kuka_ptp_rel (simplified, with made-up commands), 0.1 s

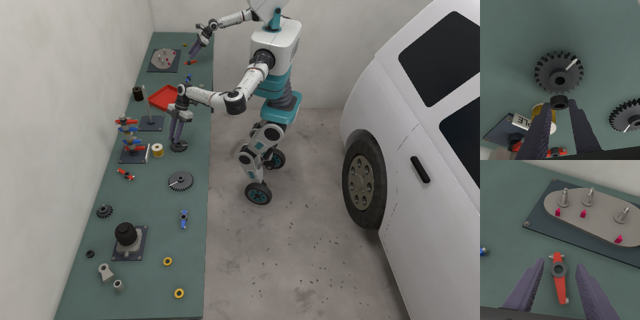R joints 83 44 -98 75 -87 36 -8, 678 -211 68, 52 38 -77, 59 -81 0, 51. L joints 79 93 -92 112 -122 81 -80, 368 585 72, 12 44 -89, -96 27 0, 28. Torso joints 346. Base. Camera -294 1504 1129, 21 -64 -74, -93 -35 4

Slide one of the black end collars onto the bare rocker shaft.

L: PTP_REL {A1 0.52, A2 -0.11, A3 0.93, A4 -1.64, A5 4.54, A6 0.38, A7 -2.06}
L: GRIP(0.0)
